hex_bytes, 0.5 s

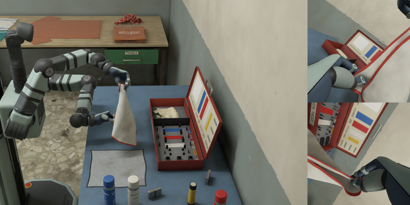R -110 805 1449, 23 39 -89, 97 1 25, 0, tips 13 37 104, 19 42 105, 4 38 105, -10 38 102. L -148 986 1461, 86 -1 -51, -51 0 -86, 0, tips 10 -34 105, 18 -41 105, 2 -39 106, -11 -38 102. Base. Camera 1132, 1 52 86, 100 -3 0

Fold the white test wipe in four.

800800800800800800FFF800800800800800800800800800800800800800800800800800800FFF800800800800800800800800800800800800800800800
